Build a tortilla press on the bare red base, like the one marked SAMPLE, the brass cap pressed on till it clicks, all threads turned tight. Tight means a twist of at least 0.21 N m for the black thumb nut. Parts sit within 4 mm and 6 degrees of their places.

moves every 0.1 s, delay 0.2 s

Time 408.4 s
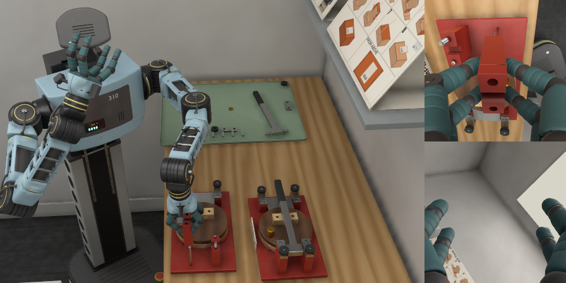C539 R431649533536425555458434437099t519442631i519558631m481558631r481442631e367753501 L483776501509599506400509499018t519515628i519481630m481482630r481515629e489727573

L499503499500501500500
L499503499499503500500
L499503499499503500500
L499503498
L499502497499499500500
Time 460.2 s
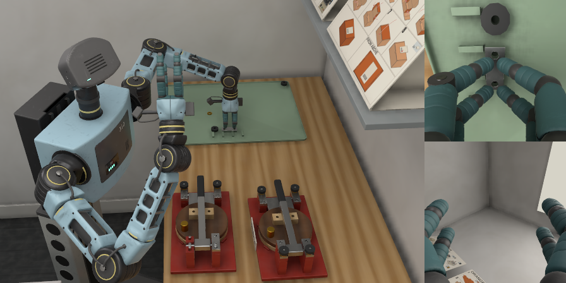C539 R477649511497425566503434425099t519442631i519558631m481558631r481442631e443752447 L517811667500600500497500600002t518509631i519491631m481491631r481510631e444734674

L499504500
L503503501
L507503501
L510503501t500501500
L511503501i500498501
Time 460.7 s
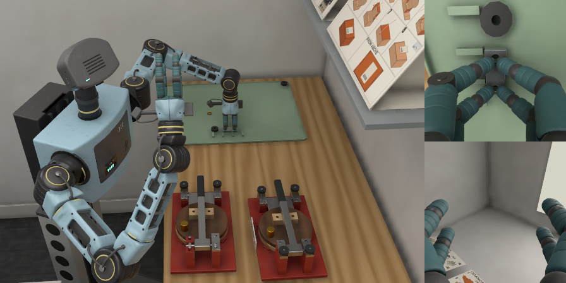C539 R477649511496425566503434425099t519442631i519558631m481558631r481442631e443752448 L518812667500600501496499600002t518509631i519491631m481491631r481509631e446734674

L508503502m500498501
hold
L501503501r500501501
hold
Lr500502501
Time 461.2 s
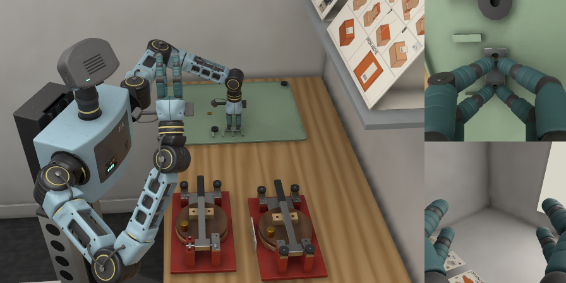C539 R477649511497425565503434425099t519442631i519558631m481558631r481442631e443752448 L522812667500600501497499600003t518510631i519491631m481491631r481509631e449734673

Lt500500501i500497501
hold
Lm500497501
L499502500
L499497500r500503501
L499489500t500507500i500491501m500492501r500509500
L498477500t500519500i500481500m500480500r500520500
L496469499t500515500i500486500m500485500r500515500
L495472499m500491499r500509499
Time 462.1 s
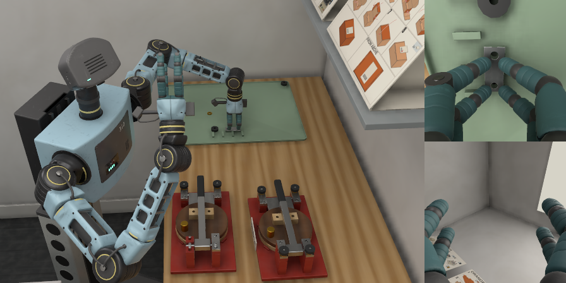C539 R478649511497425566503434425099t519442631i519558631m481558631r481442631e443752448 L522809668500600501497499600018t518517631i519482632m481483632r481517632e448734674

L495481499
L497490499
hold
hold
hold
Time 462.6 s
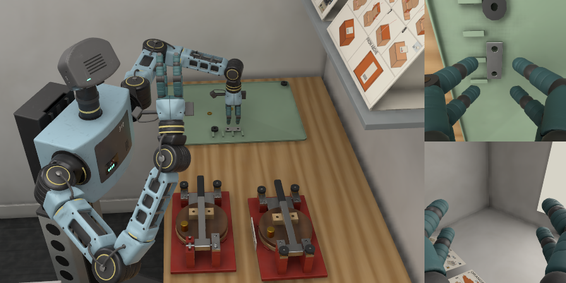C539 R477649511497425566503434425099t519442631i519558631m481558631r481442631e443752448 L521801668500600501497499600036t518526632i519474632m481474631r481526631e445733674

hold
L500511499
L500523499499500500500
L500530499
L500528499
L499522499500501499500
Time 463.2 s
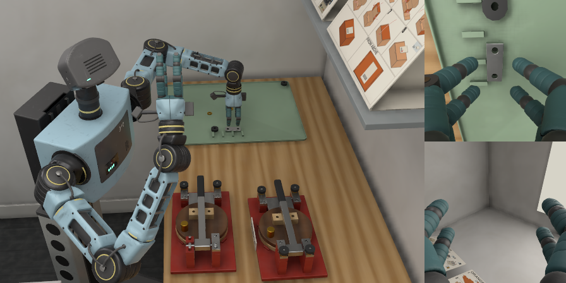C539 R477649511497425566503434425099t519442631i519558631m481558631r481442631e443752447 L521806667499600500497500600036t518526632i519474632m481474631r481526631e447733674

L499516500t500494499i500506499m500505500r500496500
L498509500
Lt500494500i500506500
Lt500495500i500505500m500505500r500496500
Lt500496500i500505500
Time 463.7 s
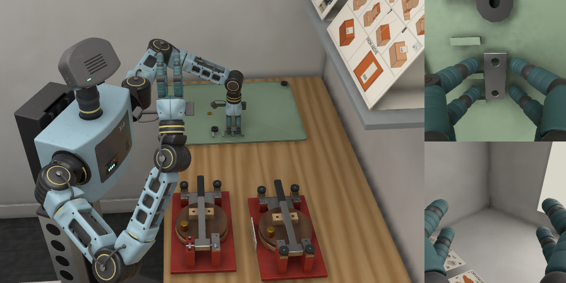C539 R477649511497425566503434425099t519442631i519558631m481558631r481442631e443752447 L521815667500600500498500600027t518521631i519478631m481478631r481523631e449733673

Lt500495500i500505500m500504500r500496501
Lt500501500i500501500m500505500r500496501
Lt500501500m500500501r500496500
Lt500496499i500506498m500504499r500497499
Lt500491497i500511496m500509496r500492496
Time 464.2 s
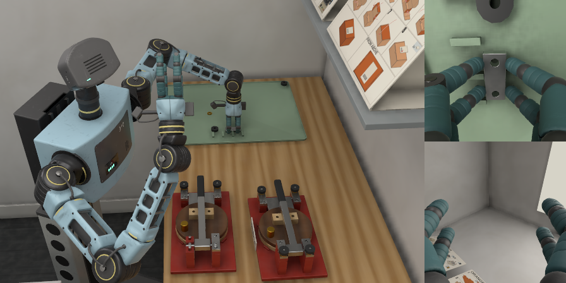C539 R477649511497425566503434425099t519442631i519558631m481558631r481442631e443752448 L521814667500600500498500600022t518519631i519481632m481482631r481519631e449733673

Lt500488496i500516494m500515494r500486495
Li500516494r500486495
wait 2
L499499499
L498494497
L497488492500501500500e495503500
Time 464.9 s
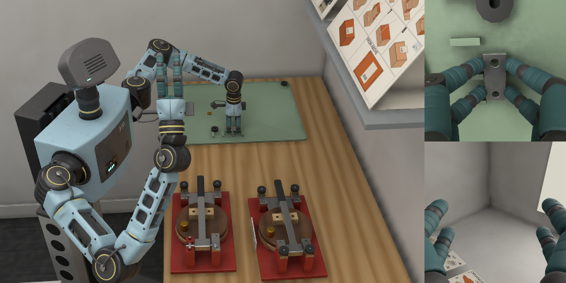C539 R477649511497425566503434425099t519442631i519558631m481558631r481442631e443752448 L521815667500600500498500600019t519517631i519482631m481483631r481518631e449733673

L494481478500505500500
L491474460500510500500
L487469446500514500500
L485465437500516500500
L484463434499518500500
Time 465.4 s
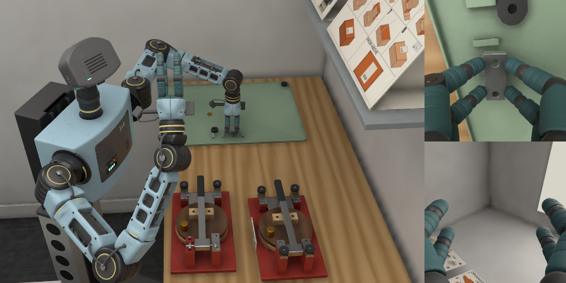C539 R477649511497425566503434425099t519442631i519558631m481558631r481442631e443752447 L519807656500600500507500600019t519517631i519482631m481483631r481518631e446734674

L483463433499518500500
L483463433499518500500e519501496
L483463432500518501500e527502493
L483463432500518501500
L483463432500518501500
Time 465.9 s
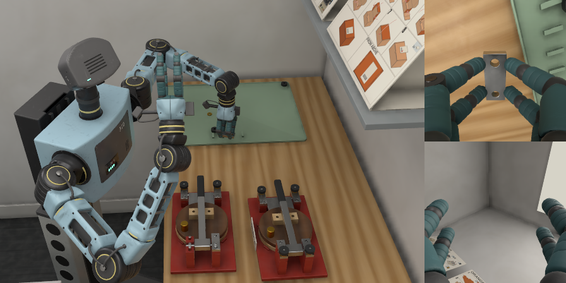C539 R477649511497425566503434425099t519442631i519558631m481558631r481442631e443753448 L512791627501600500533500594019t519517631i519482631m481483631r481518631e451733673

L483466431499519501500
L482471429499519500500
L482480427499520500500
L481489425499520500500
L481495424499520501500e559488450
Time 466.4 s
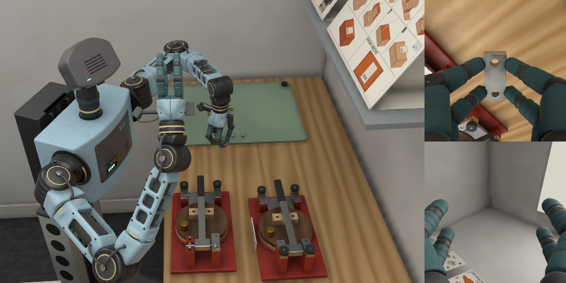C539 R477649511497425566503434425099t519442631i519558631m481558631r481442631e443752448 L506777596501600500558499581019t519517631i519482631m481483631r481518631e473730665

L481498423499520501500e556487442
L481498423499520500500e551488433
L480499423499520500500e544491427
L480499423499520500500e536493424
L480499423499521500500e527493421
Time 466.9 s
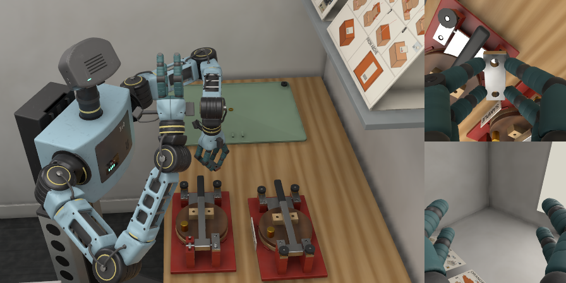C539 R477649511497424565503434425099t519442631i519558631m481558631r481442631e443752448 L499776563500600501580500560019t519517631i519482631m481483631r481518631e497726639

L481499423499521500500
L481499423498520500500
L481499423498520500500
L480499424498520500500
L480499424498520500500e486498423
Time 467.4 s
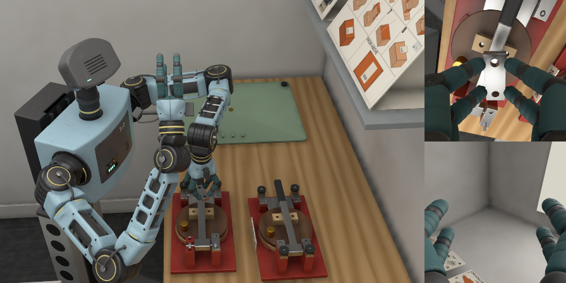C539 R477649510497424565503435424099t519442631i519558631m481558631r481442631e443752448 L492776529499600501594500533019t519517631i519482631m481483631r481518631e505724604

L481501427499520500500
L485507442499516499500
L489513460498511499500
L493512480
L497506493498503500500
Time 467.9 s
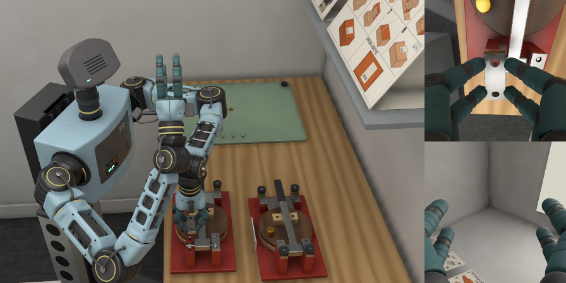C539 R477649510496424565503435424099t519442631i519558631m481558631r481442631e443752448 L485779501499600501600500508019t519517631i519482631m481483631r481518631e499725576

L499502499499501500500
hold
hold
L499508503499501500500
L499515506499502500500
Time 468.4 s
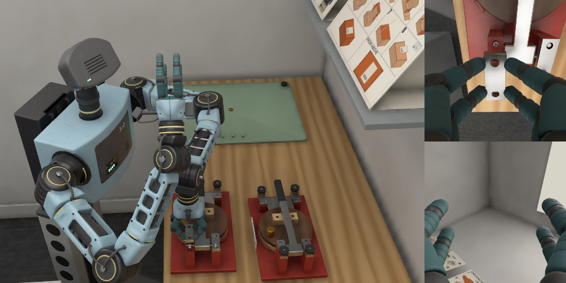C539 R477649510497424565503434425099t519442631i519558631m481558631r481442631e443752448 L485780498500600500600500505019t519517631i519482631m481483631r481518631e498726574

L499518506
L500515504
L499515502500501500500
L499516501
L499518501
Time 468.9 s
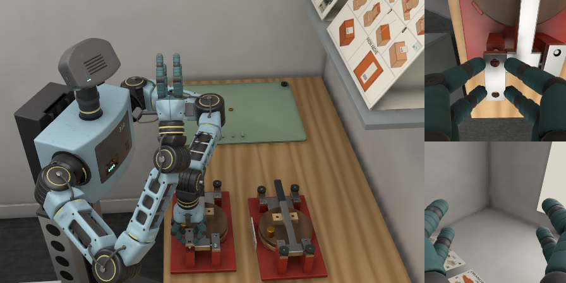C539 R477649511497425566503434425099t519442631i519558631m481558631r481442631e443752447 L485787500500600499600500503019t519517631i519482631m481483630r481518630e499729575

L498515501
hold
L498504501t500491497i500515495m500507497r500494497
hold
Lm500505498r500495498
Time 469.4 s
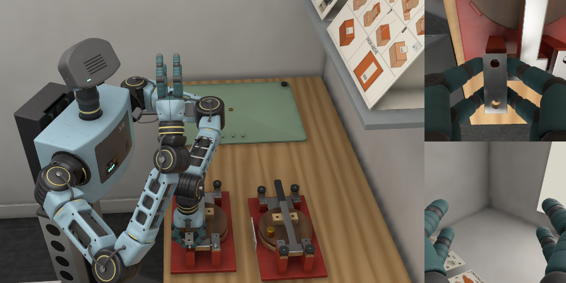C539 R477649510497425565503434425099t519442631i519558631m481558631r481442631e443752448 L484791500500600500600500503019t519517631i519482631m481489629r481513629e499731575

hold
hold
L499500501499502500500
L499498501499503500500
L499500501
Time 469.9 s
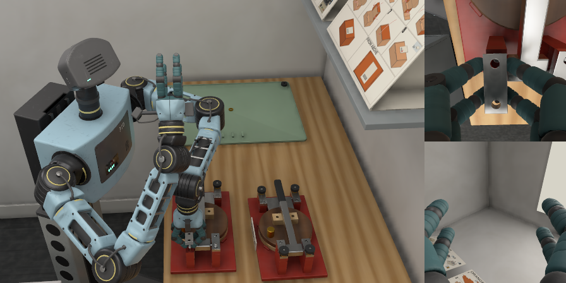C539 R477649510497425565503434425099t519442631i519558631m481558631r481442631e443752448 L484791500500600500600500502019t519517631i519482631m481489629r481513629e499731575

L499502501
L499503501
hold
Lt500490497m500504499r500494498
hold
